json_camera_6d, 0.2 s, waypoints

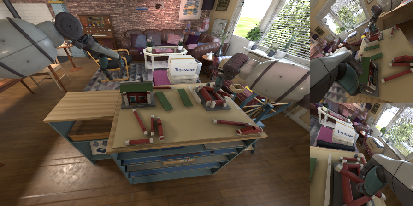R 433 -97 751, -2 74 68, 53 -56 63, 15, tips 22 41 153, 30 76 154, 6 75 154. L -214 -148 577, 0 74 67, -81 39 -44, 31, tips 21 -32 153, 30 -83 155, 6 -83 155. Base. Head -6 42. Camera 1416, 0 -74 -67
{"right": {"position": [0.433, -0.097, 0.751], "rotation": [-0.847, -0.371, 0.381, 0.532, -0.564, 0.632], "gripper": 0.015, "thumb": [0.022, 0.041, 0.153], "index": [0.030, 0.076, 0.154], "middle": [0.006, 0.075, 0.154]}, "left": {"position": [-0.214, -0.148, 0.577], "rotation": [0.588, 0.543, -0.599, -0.809, 0.394, -0.437], "gripper": 0.031, "thumb": [0.021, -0.032, 0.153], "index": [0.030, -0.083, 0.155], "middle": [0.006, -0.083, 0.155]}, "base": [0.000, 0.000, 0.000], "head": [-0.106, 0.735]}

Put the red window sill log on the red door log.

{"right": {"position": [0.450, -0.101, 0.763], "rotation": [-0.654, -0.508, 0.561, 0.757, -0.438, 0.485], "gripper": 0.000, "thumb": [0.023, 0.056, 0.148], "index": [0.029, 0.066, 0.151], "middle": [0.006, 0.069, 0.152]}, "left": {"position": [-0.215, -0.148, 0.577], "rotation": [0.588, 0.542, -0.600, -0.809, 0.394, -0.436], "gripper": 0.031, "thumb": [0.021, -0.032, 0.153], "index": [0.030, -0.083, 0.155], "middle": [0.006, -0.083, 0.155]}, "base": [0.000, 0.000, 0.000], "head": [-0.106, 0.735]}
